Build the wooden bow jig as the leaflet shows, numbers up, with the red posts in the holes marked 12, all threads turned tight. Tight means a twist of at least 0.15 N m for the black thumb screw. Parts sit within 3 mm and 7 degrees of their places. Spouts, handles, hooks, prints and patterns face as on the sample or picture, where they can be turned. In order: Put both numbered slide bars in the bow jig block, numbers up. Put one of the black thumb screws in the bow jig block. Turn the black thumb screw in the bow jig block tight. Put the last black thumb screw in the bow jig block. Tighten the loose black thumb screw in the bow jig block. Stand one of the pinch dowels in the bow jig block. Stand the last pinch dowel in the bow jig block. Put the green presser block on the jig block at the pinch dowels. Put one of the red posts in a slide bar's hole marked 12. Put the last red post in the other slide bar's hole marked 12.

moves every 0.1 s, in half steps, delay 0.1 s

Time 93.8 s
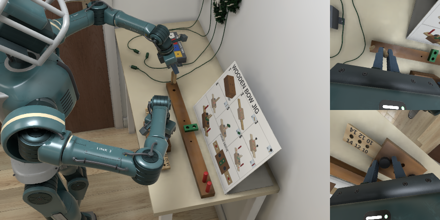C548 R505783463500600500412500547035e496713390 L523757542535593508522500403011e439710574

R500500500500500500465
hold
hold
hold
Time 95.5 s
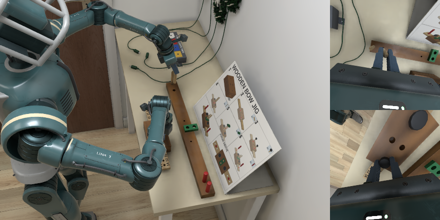C548 R506783462500600499567500574025e494721389 L524757542535593508522500403011e439710574

R498500505502612499500
R498500505502612499500
R498500505502612499500
R501500506502612499500
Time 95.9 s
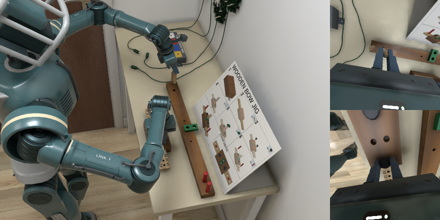C548 R505783462500600499600500492025e492725389 L523757542535593508522500403011e439710574

R501500506502610499500
R502500505502612499500
R502500505501610497500
R502500505501612497500
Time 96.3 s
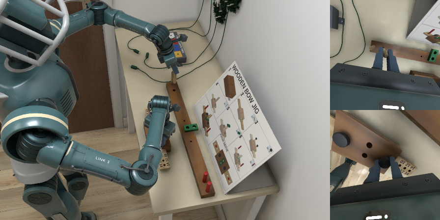C548 R505783462499600499571500429025e490729390 L523757542535593508522500403011e439710574

R504500505501612497500
R503500503501610497500
R503500503501610497500
R503500503499612498500
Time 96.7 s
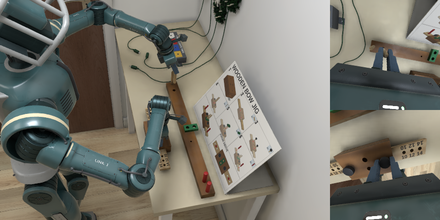C548 R505783463499600500497500400025e488734390 L523757542535593508522500403011e439710574

R504500500499612498500
R504500500499612498500
R504500500499610498500e481532511
R504500498499610498500
